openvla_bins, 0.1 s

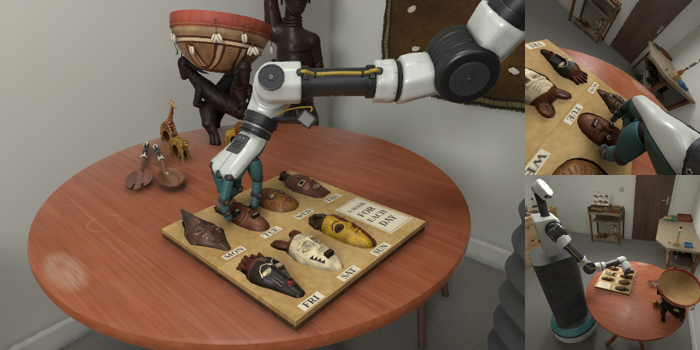R -40 62 805, 3 91 41, -73 30 -61, 31, tips 15 14 124, 14 75 126, 6 45 63, -10 43 56, -22 42 51. Base. Camera 436, -4 -90 -42

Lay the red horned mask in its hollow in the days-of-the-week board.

128 120 124 128 128 128 95 128 128 128 128 128 128 128 128 129 128 128 129 128 128 130 128 128 128
